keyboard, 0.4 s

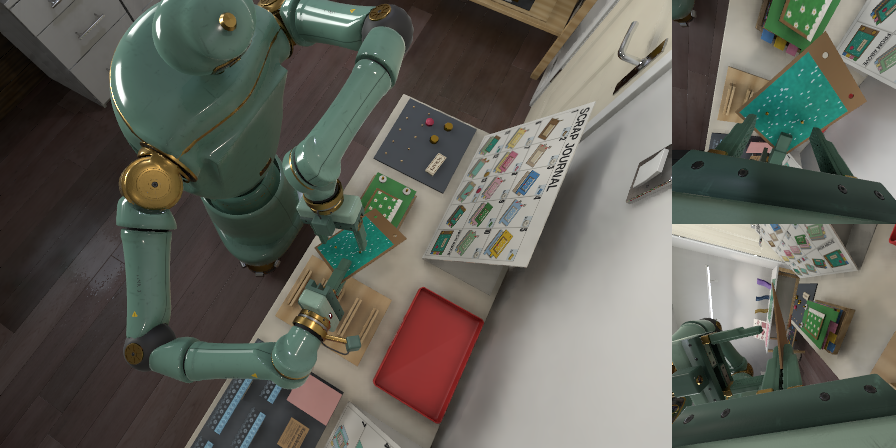R 16 728 146, 47 21 86, 24 90 -36, 2. L 11 704 195, 25 91 -34, 90 -34 -26, 75. Base. Camera 920, 0 95 31, 100 0 0

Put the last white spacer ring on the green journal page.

R> x2 L> d7 f17 s4 e1 l1
